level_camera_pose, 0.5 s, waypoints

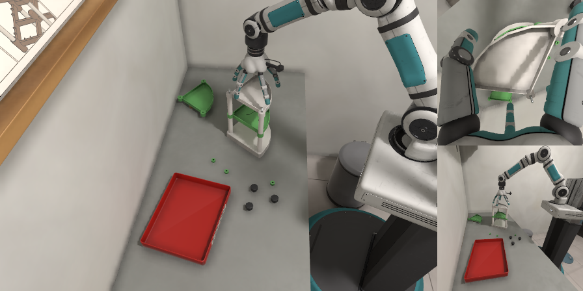R 96 823 983, 0 100 0, -100 0 -2, 158, tips 0 -90 146, 113 -36 129, 53 72 147, -52 72 147, -112 -37 129. Base. Camera 1110, -4 77 64, 100 5 0
R524706496500600500400500498158t500500500i500500500m500500500r500500500l500500500 B500500500

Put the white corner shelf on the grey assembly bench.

R524713496500600500400500498158
